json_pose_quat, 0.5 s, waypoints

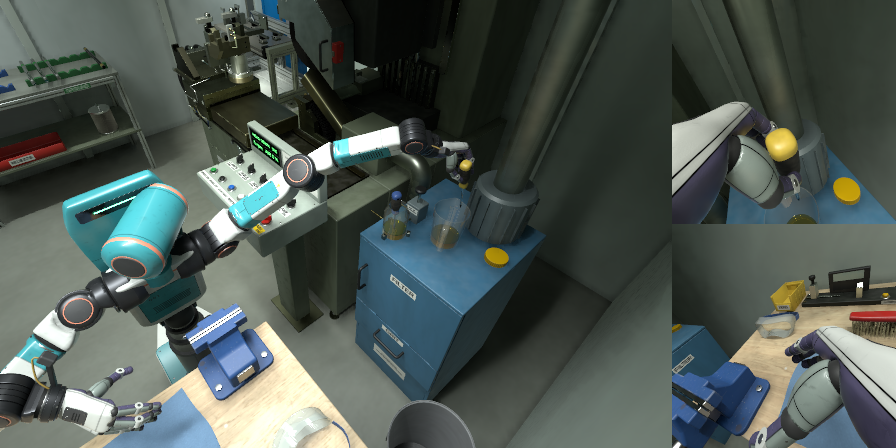R 408 -147 153, -18 78 -60, 98 16 -8, 93, tips 15 -10 122, 21 103 119, 4 105 123, -13 105 119, -28 102 98. L 503 808 315, 44 23 -87, -2 -96 -26, 25, tips 15 -28 122, 22 -68 123, 4 -68 123, -13 -62 119, -28 -64 108. Camera 910 -31 944, -54 47 -70, 65 76 0
{"right": {"position": [0.408, -0.147, 0.153], "rotation": [0.364, -0.592, -0.669, -0.262], "gripper": 0.093, "thumb": [0.015, -0.010, 0.122], "index": [0.021, 0.103, 0.119], "middle": [0.004, 0.105, 0.123], "ring": [-0.013, 0.105, 0.119], "little": [-0.028, 0.102, 0.098]}, "left": {"position": [0.503, 0.808, 0.315], "rotation": [0.127, -0.966, 0.040, -0.221], "gripper": 0.025, "thumb": [0.015, -0.028, 0.122], "index": [0.022, -0.068, 0.123], "middle": [0.004, -0.068, 0.123], "ring": [-0.013, -0.062, 0.119], "little": [-0.028, -0.064, 0.108]}}

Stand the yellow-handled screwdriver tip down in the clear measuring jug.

{"left": {"position": [0.455, 0.831, 0.312], "rotation": [0.111, -0.932, -0.151, -0.309], "gripper": 0.011, "thumb": [0.016, -0.047, 0.115], "index": [0.021, -0.057, 0.120], "middle": [0.004, -0.062, 0.121]}}
